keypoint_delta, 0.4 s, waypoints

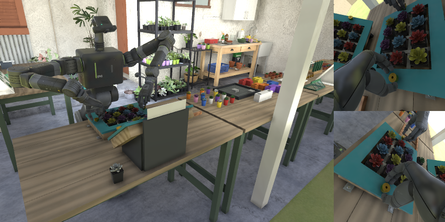R -381 540 1080, 0 100 1, 80 -1 60, 31, tips 15 24 124, 23 69 125, 7 70 125, -10 40 66, -21 39 59. L -133 538 1270, 1 100 0, 34 0 94, 30, tips 16 -24 125, 23 -69 126, 7 -70 125, -10 -40 66, -22 -39 59. Base. Camera 627, 1 41 91, 100 -3 0

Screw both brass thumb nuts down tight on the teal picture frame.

R501500500516500489481500508t500500500i500500500m500500499r500500499l501500499 L500501500479499507518499492t500500500i500500500m500500500r500500500l500500499 B500500500
